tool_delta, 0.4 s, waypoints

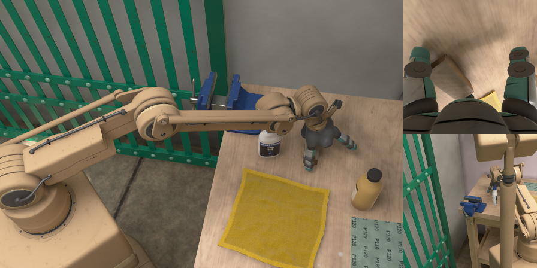R 267 1204 724, 29 96 -6, 29 -15 -95, 133, tips 0 -80 120, 70 40 120, -69 40 120. Camera 2125, -7 83 55, 100 9 0

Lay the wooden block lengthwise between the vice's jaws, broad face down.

R500500500500500500481t500514499i488493500m512493500
